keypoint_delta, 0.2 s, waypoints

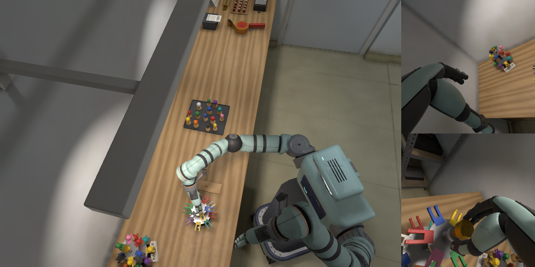R -83 1237 326, 1 100 0, 23 -1 -97, 39, tips 13 14 104, 18 65 105, 3 65 105. L 109 857 120, 0 100 0, 95 0 30, 81, tips 13 10 103, 18 -89 104, 3 -90 105. Base. Camera 1498, -5 87 49, 100 6 0

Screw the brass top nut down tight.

R502500499482499499514500502t500500500i500500500m500500500 L501500500500501500500501500 B500500500
